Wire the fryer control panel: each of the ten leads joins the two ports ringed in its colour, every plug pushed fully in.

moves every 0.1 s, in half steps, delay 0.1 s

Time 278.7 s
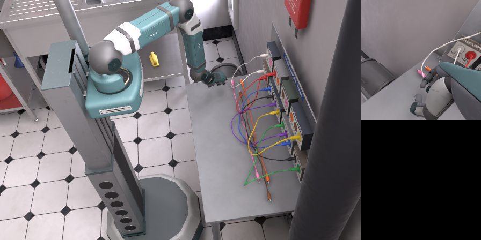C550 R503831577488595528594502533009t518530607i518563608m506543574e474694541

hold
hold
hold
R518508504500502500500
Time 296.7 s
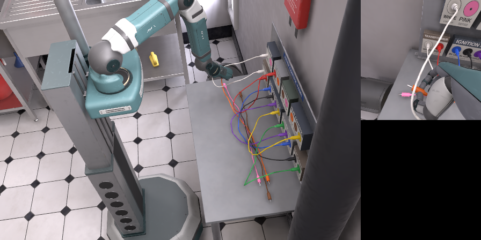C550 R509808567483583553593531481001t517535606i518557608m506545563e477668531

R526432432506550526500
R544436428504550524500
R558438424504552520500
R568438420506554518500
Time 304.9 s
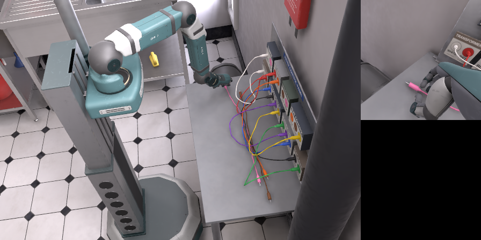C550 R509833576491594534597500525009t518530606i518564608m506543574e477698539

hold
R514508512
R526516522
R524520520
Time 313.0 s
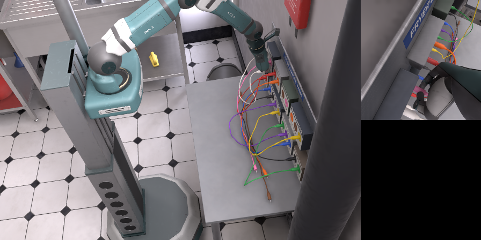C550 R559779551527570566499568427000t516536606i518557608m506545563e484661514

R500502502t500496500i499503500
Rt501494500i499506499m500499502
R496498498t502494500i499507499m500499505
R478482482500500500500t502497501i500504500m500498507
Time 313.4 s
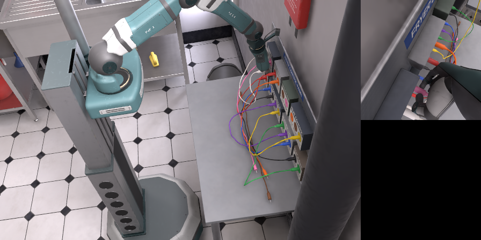C550 R559779551527570566499568427008t516531606i518562608m506545564e483661514

R460466466500498500500t501500500i500501500m500499507
R458466466496482496500m500500506
R468474474492462494500t500497500i499503500
R484486486488450492500t500497500
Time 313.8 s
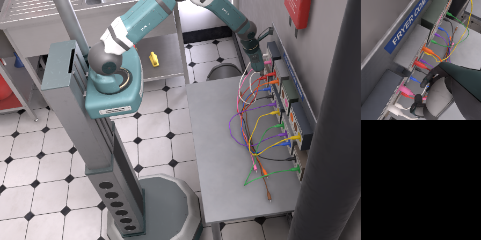C550 R551773545522571567508567426010t517529606i518565608m506543573e480652511

R494494496488446492500
R498498498488446490500i500501500
R498498498488446490500
R498498500486446492500
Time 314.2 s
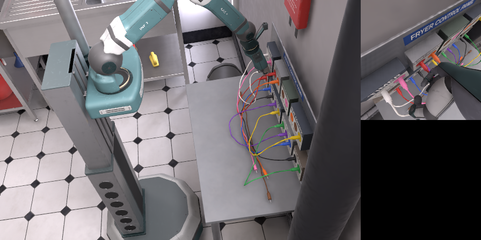C550 R549771544498577563546557432014t517526606i517568608m506544574e479649509

R500498502486446490500
R500500502486446490500
R500500502486446490500
R500498502486446490500
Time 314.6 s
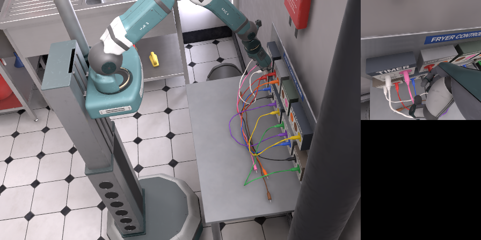C550 R548771544482584552571548448014t517526606i517568608m506544574e479649509

R500498502486446490500
R500500502484446490500
R500500504484446490500
R500500504484448490500
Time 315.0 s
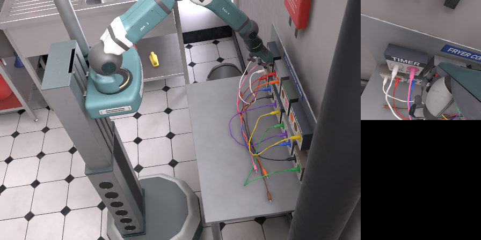C550 R548772543471590531590537477014t517526606i517568608m506544574e479650509

R500500504484448488500
R500500504484446488500
R502500506484446488500
R504500508482446488500
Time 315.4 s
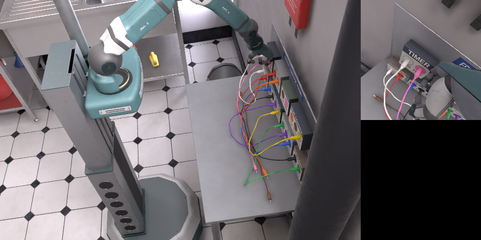C550 R547772543471595508595528511014t517526606i517567608m506544574e479650510

R504502508482446488500
R504500508482448488500
R502500508482448490500
R500502506482448490500
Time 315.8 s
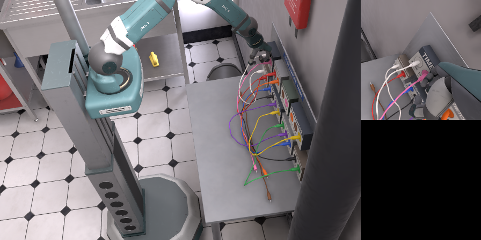C550 R549772543483597482584524549014t517526606i517568608m506544574e479651512

R500502506482448488500
R500502506482448486500
R500502506482448486500
R500502504480448488500
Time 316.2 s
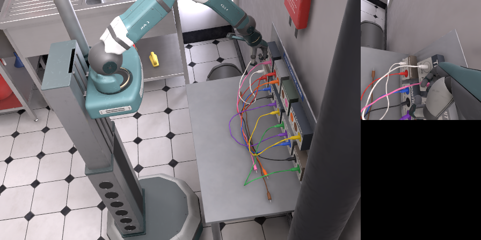C550 R550773544503594466562525575014t517526606i517568608m506544574e478651514

R500502504480448488500
R500504506480448486500
R498502506480450486500
R498502506480450486500
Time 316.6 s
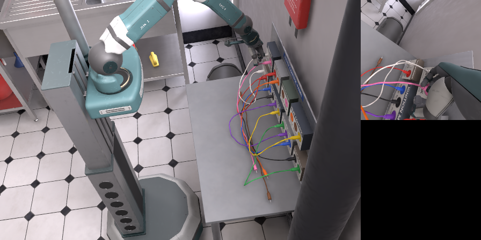C550 R551773545527586458532533589014t517526606i517568608m506544574e477651515

R500502504480450486500
R500504504480450484500
R500502504480450484500
R500502504482458488500
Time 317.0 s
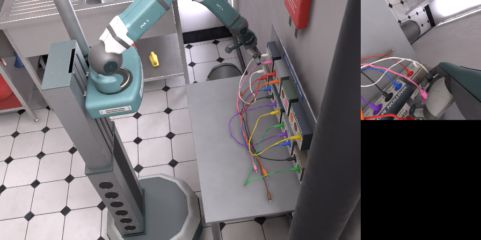C550 R551773546550577459506544590014t517526606i517568608m506544574e477651516

R500502502486468490500
R500500500492482494500
hold
hold
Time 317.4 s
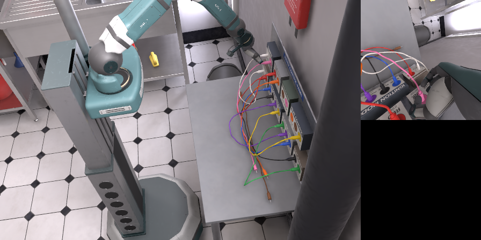C550 R552773546562570464491552585014t517526606i517568608m506544574e476650517

R500500500
R500502500
R502510500
R504520500
R506524500
R506524502500502500500
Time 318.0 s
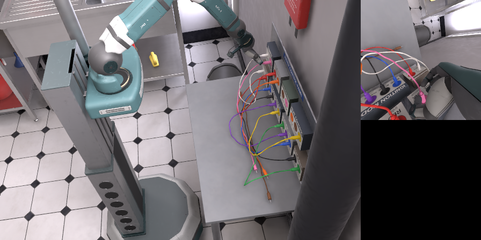C550 R552776546562570464491552585014t517526606i517568608m506544574e478653518

R506524502
R504522500
R502514500
hold
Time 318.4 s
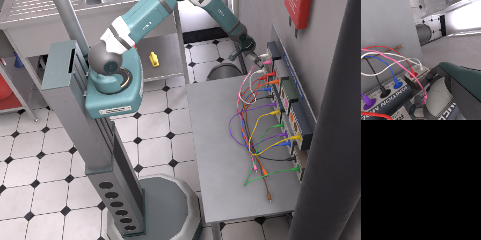C550 R554780547561570464492552585014t517526606i517568608m506544574e479657518

hold
Rt500505500i500495500
hold
Ri501495500
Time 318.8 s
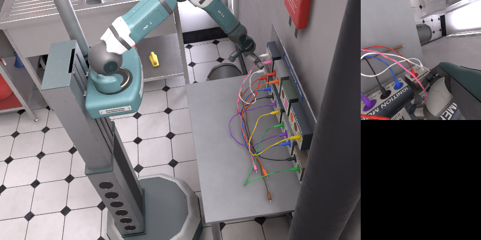C550 R553781547561570464492552585011t517529606i517565608m506544574e479657519

Ri501495500
Rt500501500i500495500
Rt500502500i500495500
Rt500503500i500495500
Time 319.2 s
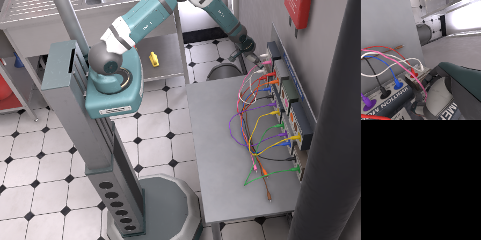C550 R553781547561570464492552585005t517532606i518560608m506544574e479657519

Rt501503500i501495500m500500501
Rt501503500i501495500
Rt500503500i501495499
Rt500503500i501495499
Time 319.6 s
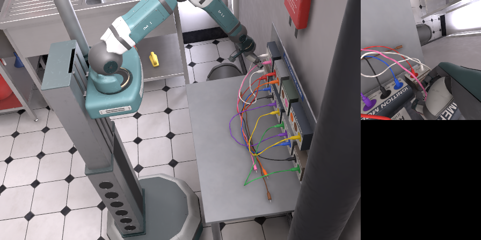C550 R554781547561570464492552585000t518536606i519553608m506544574e479657519

Rt500503500i501495499
R498500498t500503500i500496499
R482500498500500502500t500504500
R464500496500498502500t500505500
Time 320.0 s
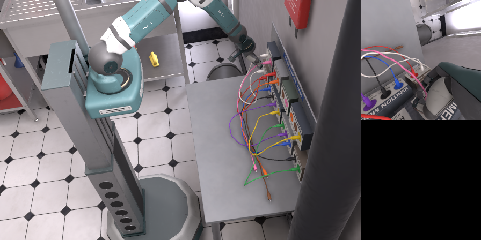C550 R553781547561570464492552585000t518538607i520549608m507544574e479657519

R452500496500496500500t500506499
R448502498t500506499
R442504506502498500500t500506498
R436508514502498502500t501507498
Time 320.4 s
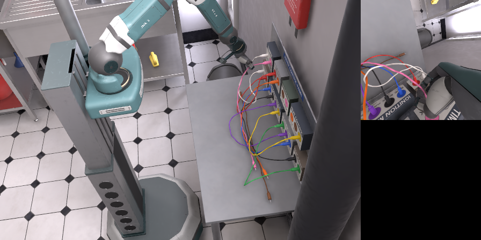C550 R543781546562571465490551585000t517540608i519551609m507544575e477653519

R428512520504498504500t501503498i501498498
R426514526506498504500t501505497i501495497m500500498
R426514530506498504500t501506496i501494496m500500497
R426516532506498504500m500500497
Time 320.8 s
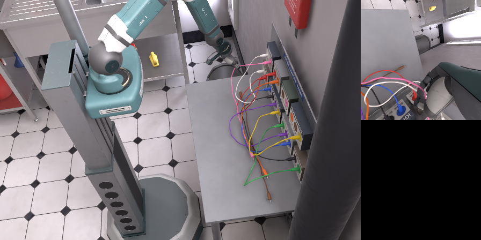C550 R527784551561573469487548587000t516541608i519551609m507544573e472650523

R422518532506498504500m500500497
R422518530506498506500t502506496m500500497
R426522530506498506500m500500497
R428526532506498506500m500500497
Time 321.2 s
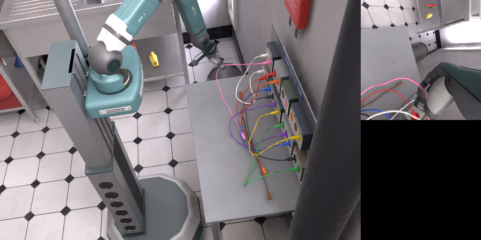C550 R511788558559576473485544589000t516541607i519551608m507544570e467650530

R428528532506498506500m500500497
R428532530506498506500m500500497
R432536530506498506500m500500497
R434538530506500506500m500500497
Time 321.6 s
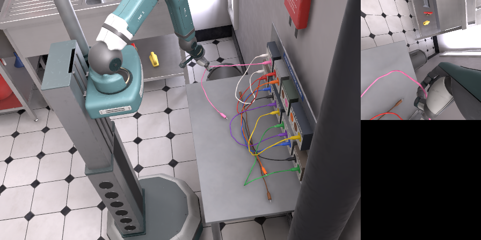C550 R494796566555580477481538590000t516541607i519551608m507544565e462655540

R436544528506502508500m500501498
R442550528506504508500m500501498
R452558530506506508500
R458566528506508508500
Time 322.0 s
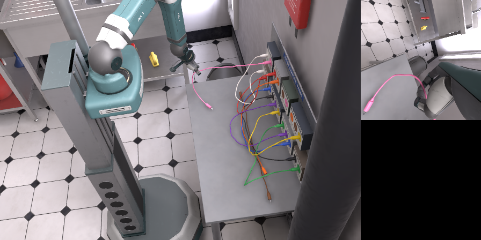C550 R483805571551584479481534592000t516541607i519551608m507545563e459661546

R466570526506510508500
R474570524506512508500
R478564520506510508500
R482554516506508506500
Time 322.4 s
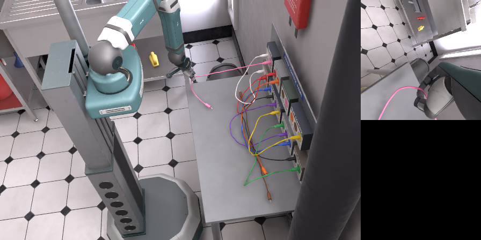C550 R476823576543588479487528595000t516541607i519551608m507545562e457679554

R488532510504506504500
hold
hold
hold
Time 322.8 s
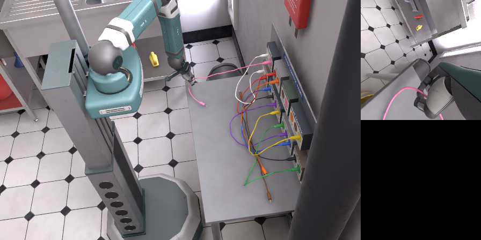C550 R475827578540589480490527596000t516541607i519551608m507545562e456683556

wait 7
R500500500
hold
hold
hold
